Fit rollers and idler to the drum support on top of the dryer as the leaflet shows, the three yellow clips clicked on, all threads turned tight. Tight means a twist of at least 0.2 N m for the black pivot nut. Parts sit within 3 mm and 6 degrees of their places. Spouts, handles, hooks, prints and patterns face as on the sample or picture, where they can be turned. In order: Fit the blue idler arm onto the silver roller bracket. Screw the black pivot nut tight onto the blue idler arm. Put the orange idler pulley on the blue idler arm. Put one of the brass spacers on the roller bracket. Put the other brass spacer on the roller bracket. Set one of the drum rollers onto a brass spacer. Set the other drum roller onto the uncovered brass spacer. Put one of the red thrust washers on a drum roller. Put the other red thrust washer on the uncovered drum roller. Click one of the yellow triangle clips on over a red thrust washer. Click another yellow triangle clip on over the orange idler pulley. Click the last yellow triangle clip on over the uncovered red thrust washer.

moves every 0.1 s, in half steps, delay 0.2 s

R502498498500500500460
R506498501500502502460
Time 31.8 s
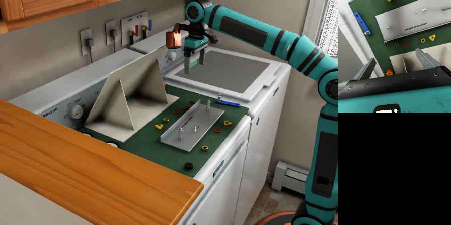C530 R534638570500600500445500416110

R514500502497508504460
R527500507495516505460
R538502513490524508500
R547504521488532510500
R552506530486540512500
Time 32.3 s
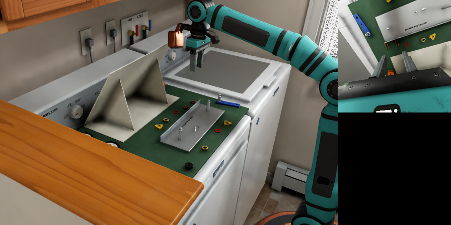C530 R536638571498600498441498419042

R551506535483544513500
R546508541481546513500
R539506544479548513500
R532506546479548513500
R525506551480548511500
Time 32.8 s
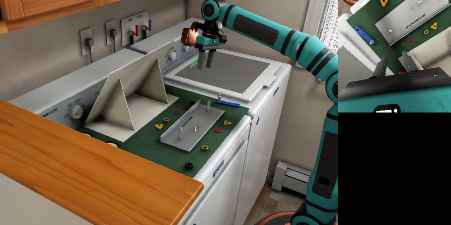C530 R545640577488599489423484439042

R517506554478548510500
R510504557478546508500
R502504559476546508500
R495504564477546506500
R488506567475546506500
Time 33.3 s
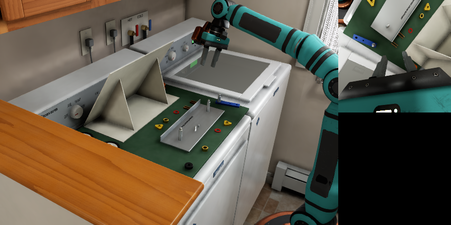C530 R549641588476595481409471470042

R484504568473546503500
R477504569473546501500
R471504570471546501500
R465502573472544499500
R460502574472544497500
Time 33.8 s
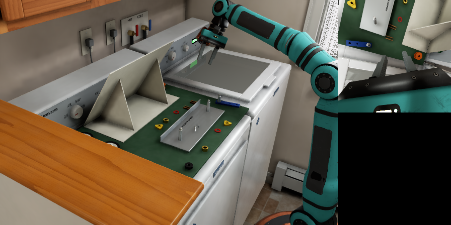C530 R546643601466590473406467505042

R456502575470542497500
R450502574470542495500
R446502574469542492500
R443500571469542490500
R439500568468540488500
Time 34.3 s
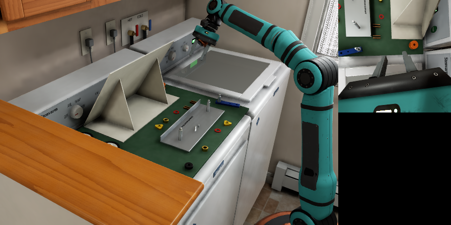C530 R537643616459585466412473538042

R436500562468540484500
R431500557467538482500
R427498546467538480500
R423498535467536480500
R421498520470534476500
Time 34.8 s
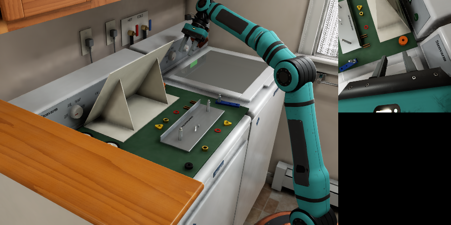C530 R525644630458581460424493565042

R418498506470534474500
R415498487470532472500
R412498470471532470500
R410498447471532468500
R408498425471530466500
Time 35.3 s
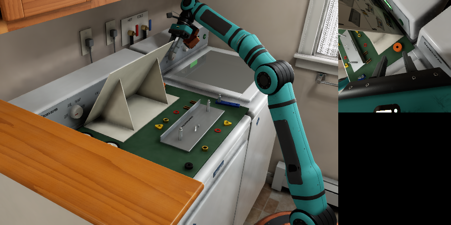C530 R509644633461579453443519580042

R413496409475528469500
R422498405479524472500
R439498412484520477500
R454498429489514484500
R472498452494508491500
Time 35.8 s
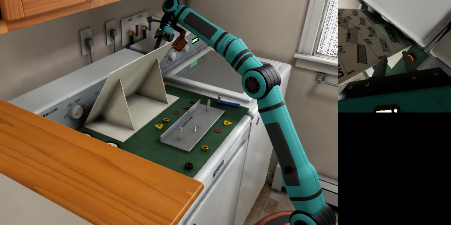C530 R492644618468578446466543583042

R485496473497504495500
hold
hold
hold
R501498496
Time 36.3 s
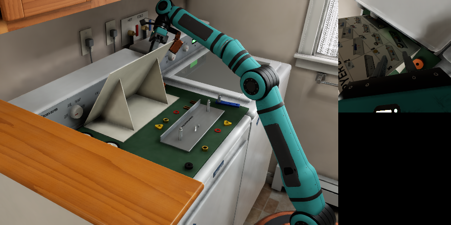C530 R487644611470578445473549583042

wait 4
R501496494
R503494494
hold
hold
hold
R502498498
R507496507502498502500
R514494523503496507500
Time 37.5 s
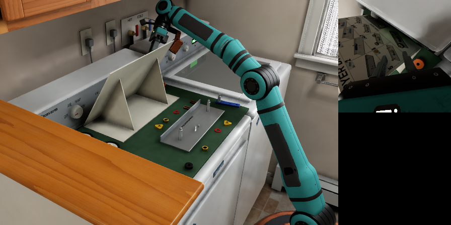C530 R487644611470577445473549583042

R530492546506492513500
R545490567511488520500
R562488582515482527500
R574488586519478532500
R579490581522476534500
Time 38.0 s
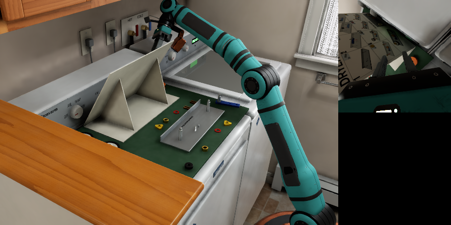C530 R492643618466577446465543583042

R581492569524474537500
R580496551526474535500
R579498536529474534500
R578502520531474532500
R576504506531474530500
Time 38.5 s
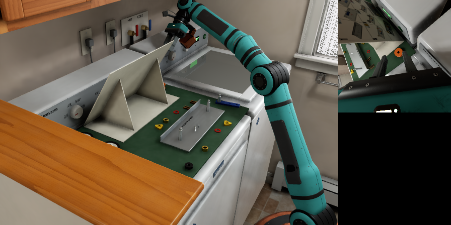C530 R507642633457576451444520580042

R575506491534472528500
R573508479534472524500
R571510468535470522500
R570510460535470520500
R568512451535468519500
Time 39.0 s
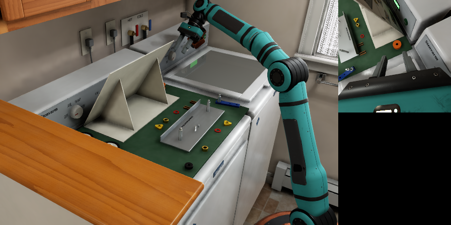C530 R521643633450576458428491569042

R566514447536468517500
R566514441536466515500
R564516440537466511500
R562514436537464509500
R560514436535464506500
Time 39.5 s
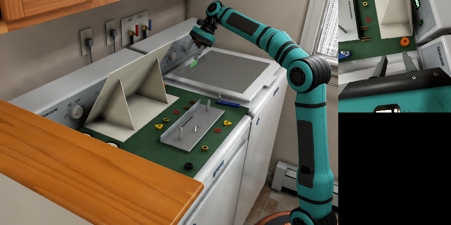C530 R534646624449579465418468547042

R558514435536462504500
R556516437534462502500
R554516439532460502500
R553516440533460500500
R551516440531460497500
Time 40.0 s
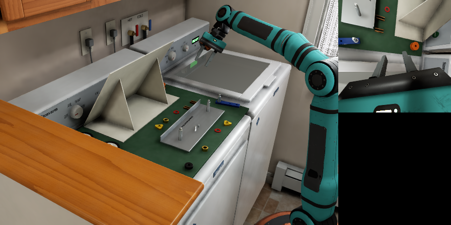C530 R545650612454584473411456516042

R549516442531458495500
R546516445529458495500
R544516447528458493500
R542518449526458492500
R541518451526456492500
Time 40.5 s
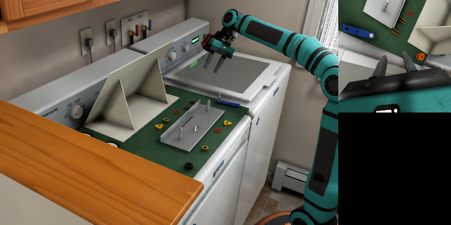C530 R555654601462590479411458482042

R539520454524456490500
R538520458524456490500
R533520461523456488500
R533520463523456488500
R530522467521454487500
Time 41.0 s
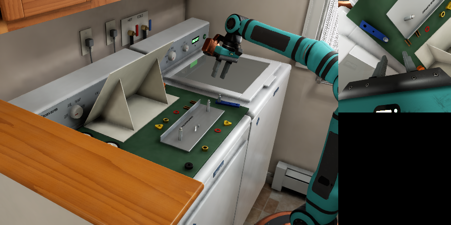C530 R562658593473595485419469450042

R528522468519454487500
R526524470517454485500
R523526474517454485500
R522526478517454485500
R520526481515454484500
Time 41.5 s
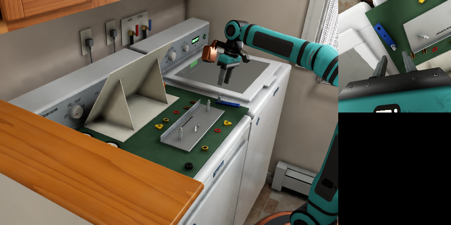C530 R568663587485598491437484424042

R517526487513458484500
R514526490511462486500
R509520494508470487500
R507514495506478491500
R505508497503486494500
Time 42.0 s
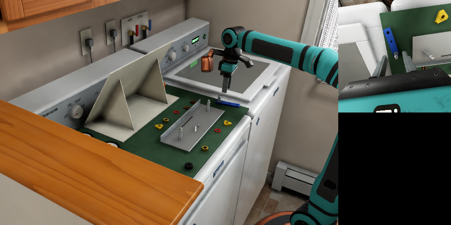C530 R571668584497600498460497408042

hold
hold
hold
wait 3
R500514498
R500534498
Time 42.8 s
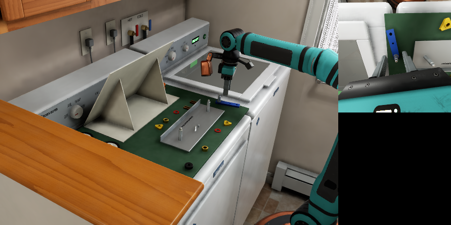C530 R572670583500600500468500405042

R500554498
R500566498
R500564498
R502554498
R502534498
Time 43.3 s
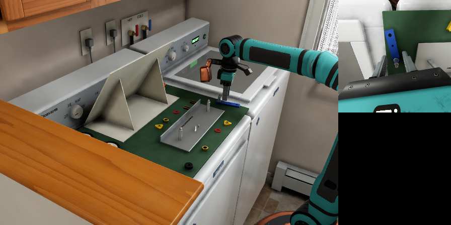C530 R572678583500600500468500405042

R502518498
hold
hold
hold
R500498498502500500460
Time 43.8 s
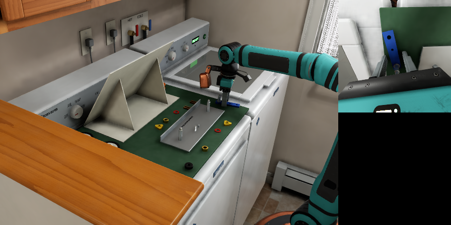C530 R572684583500600500468500405042

R500498498502500500460
R502498498500500500466
hold
R502498498
hold
hold
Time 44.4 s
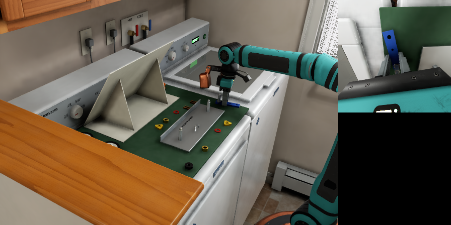C530 R572684583500600500468500405023

R501480496500502500500
R497460493500506500500
R491440480502518500500
R485430469502532500500
R479434456502542500500
R474444451500548502500
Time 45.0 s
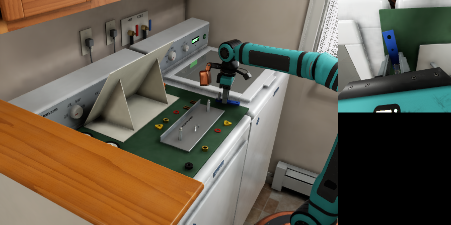C530 R571680583500600500465500406023

R475456449500550502500
R473464448500550502500
R473468448500552500500
R473472448500552500500
R473474448500552500500
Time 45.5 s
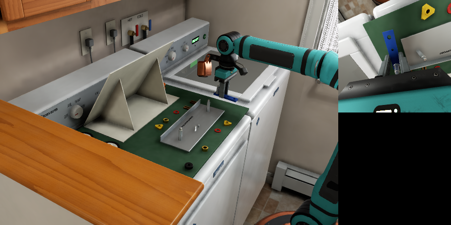C530 R566670574500600501438500422023

R473478448500552502500
R473480448500552502500
R471484448500552502500
R470486450500550500500
R468490450500550500500
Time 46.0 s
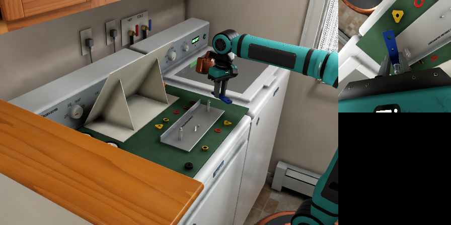C530 R561666564500600501414500448023

R468494450500552500500
R468496450500552500500
R470500450500552500500
R468502452500552500500
R468506452500552500500
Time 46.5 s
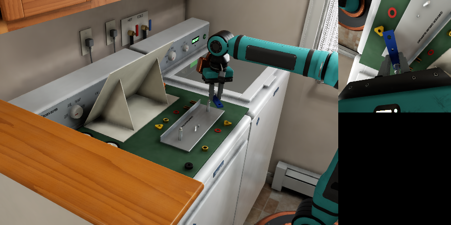C530 R554664555500600501402500481023

R468510452500552500500
R468514452498552502500
R468516452498552502500
R466522451498550502500
R468526454498550500500
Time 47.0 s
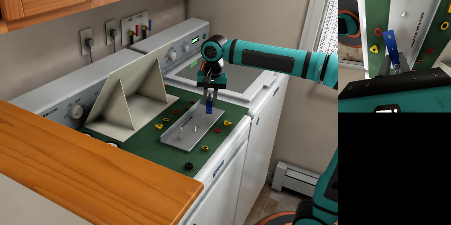C530 R548666545500600501401500516023

R473534461498542500500
R479538470500532500500
R487530479500520500500
hold
R499506496
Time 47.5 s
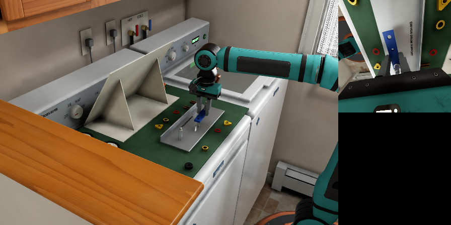C530 R542672537500600500411500546023

hold
hold
hold
hold
hold
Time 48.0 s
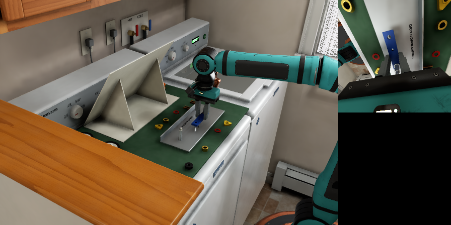C530 R541675536501600500413500550023

hold
R504496501
hold
hold
R502498500
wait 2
R500500500
R500502500
R500506498
R500508498
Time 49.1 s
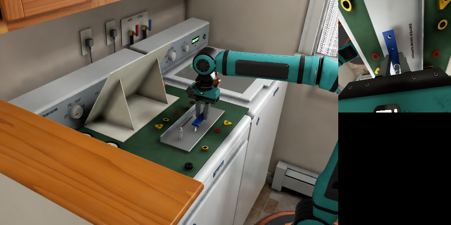C530 R541675536501600500413500550023

R500510498
R502512500
hold
hold
hold
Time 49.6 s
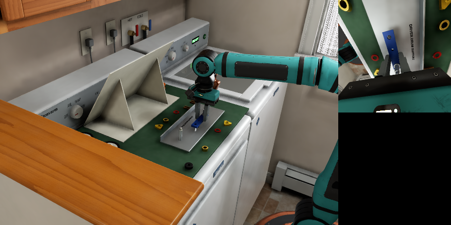C530 R540677536501600500413500550023

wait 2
R502504498
R502510498
R502514498
R502514500
R502510500
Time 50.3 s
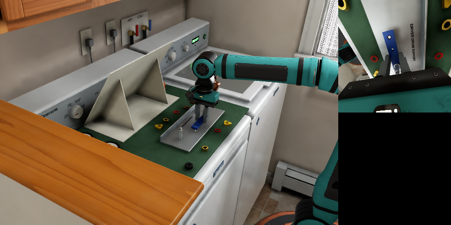C530 R541679536501600500413500550023

hold
hold
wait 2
R502504498
R502508498
R502508498
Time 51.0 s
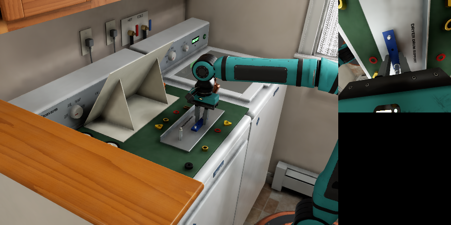C530 R541681536500600500413500550023

hold
hold
hold
hold
R502500500500500500513
hold
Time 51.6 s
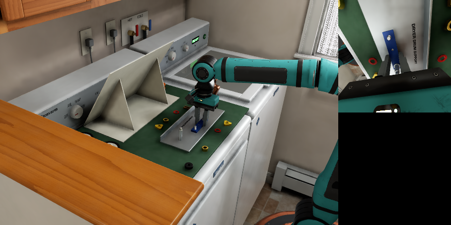C530 R541682536500600500413500550023

hold
hold
R500488498
R501468494500498500500
R496452479500490500509
R490444452500478500500
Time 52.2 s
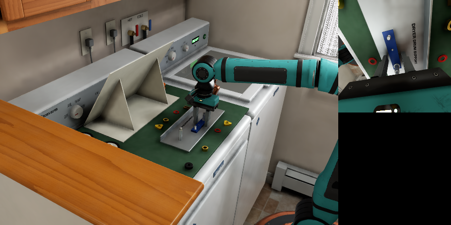C530 R541682536500600500413500550036

R483450424500466500500
R479462403500456500500
R477474392500452502500
R475484388500448502500
R475488388498448502500
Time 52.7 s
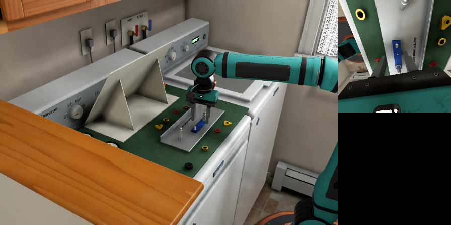C530 R538673527501600500407500536045

R474490386498448500500
R474492386498448500500
R474494386498448500500
R476494386498446500500
R476494386498446500500
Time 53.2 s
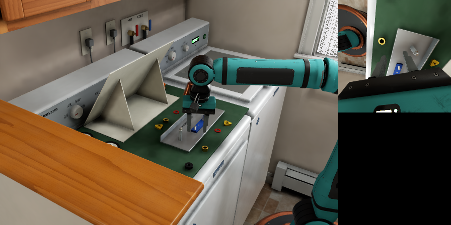C530 R533671505500600501400500502045

R476496386500446502500
R476498386500448502500
R478508398498454502500
R482520420498464500500
R489526447498476500500
